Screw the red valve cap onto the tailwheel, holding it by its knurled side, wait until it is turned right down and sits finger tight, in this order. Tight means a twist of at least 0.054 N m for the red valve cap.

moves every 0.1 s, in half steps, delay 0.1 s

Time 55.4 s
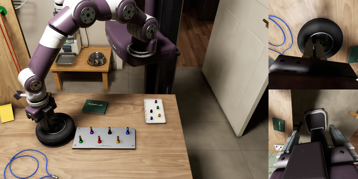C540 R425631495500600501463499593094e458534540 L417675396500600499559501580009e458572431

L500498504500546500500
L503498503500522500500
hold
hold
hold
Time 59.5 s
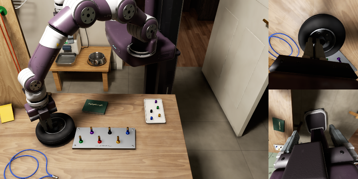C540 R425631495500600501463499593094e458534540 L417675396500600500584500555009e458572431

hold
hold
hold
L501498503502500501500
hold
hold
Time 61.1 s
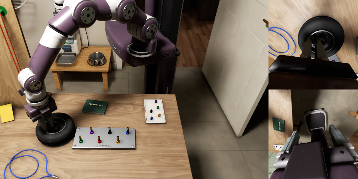C540 R425631495500600501463499593094e458534540 L417675397500600500566500575016e458572431

L502498501498396499500
L501498503498394499500
L501496503498398499500
L501496503500416500500
L501496503500438500500
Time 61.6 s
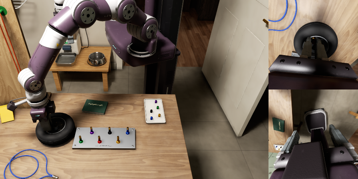C540 R425631495500600501463499593094e458534540 L417675397500600500479500598016e458572431

L501498503500466500500
hold
hold
hold
L501498503498500499491
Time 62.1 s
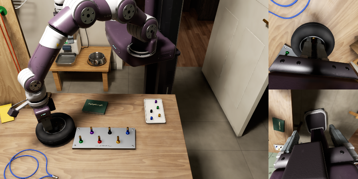C540 R425631495500600501463499593094e458534540 L417675397500600500451500587016e458572431

hold
hold
hold
L502498501500512500497
L502498501500532500500
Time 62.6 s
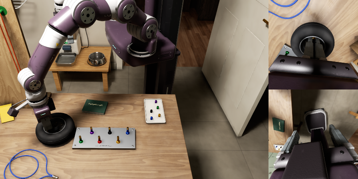C540 R425631495500600501463499593094e458534540 L417675397500600500452501588008e458572431

L502500501500558500500
L502500501500584500500
L502500501502600501500
L502500501502604501500
L501500503499604502500
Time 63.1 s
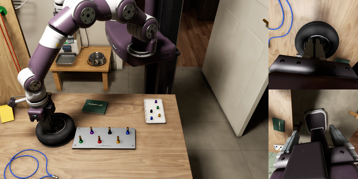C540 R425631495500600501463499593094e458534540 L417675397500600500516500599008e458572431

L501500503499606502500
L501498503500594500500
L503498503500574500500
L503498503500548500500
hold
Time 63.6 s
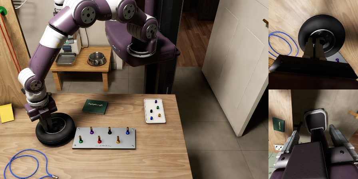C540 R424631495500600501463499593094e458534540 L417675396499600499582501557008e458572431

hold
L503498503500500500500
hold
hold
L503498503501498498507
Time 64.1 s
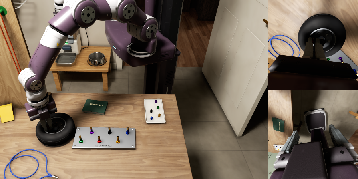C540 R425631495500600501463499593094e458534540 L417675396499600499585501553008e458572431

hold
hold
hold
L499498502500488500500
L499498502500470500500
L501496503500442500500
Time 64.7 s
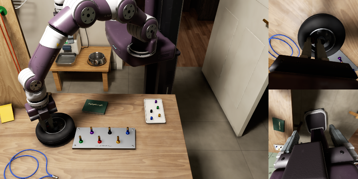C540 R425631495500600501463499593094e458534540 L417675397500600500583500556015e458572431

L501496503500416500500
L502498501500402500500
L502498501498398499500
L501498503498396499500
L500496504498394499500
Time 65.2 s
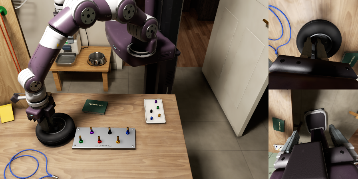C540 R425631495500600501463499593094e458534540 L417675396500600500525500597015e458572430

L501496503498406499500
L501498503500428500500
L502498501500454500500
L502498501500478500500
hold
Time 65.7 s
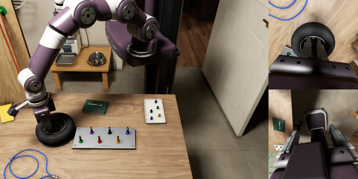C540 R425631495500600501463499593094e458534540 L417675397500600500454500589015e458572430

hold
L501498503497502501492
hold
L501496503500500500500
L501498503500500500497
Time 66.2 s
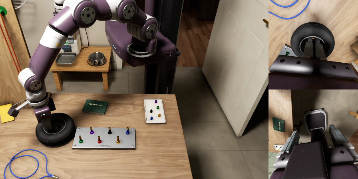C540 R425631495500600501463499593094e458534540 L417675396500600499452501588009e458572431

L501498503500504500500
L501498503500522500500
L501498503500544500500
L501500503500570500500
L501500503500592500500
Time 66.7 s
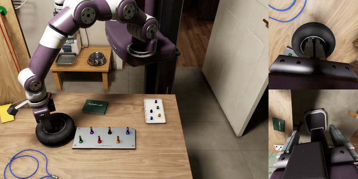C540 R425631495500600501463499593094e458534540 L417675396500600500466500594009e458572431

L501500503502602501500
L500500504502604501500
L500500504500606500500
Re500502500 L500500504500602500500e495496496
L502498505502584501500
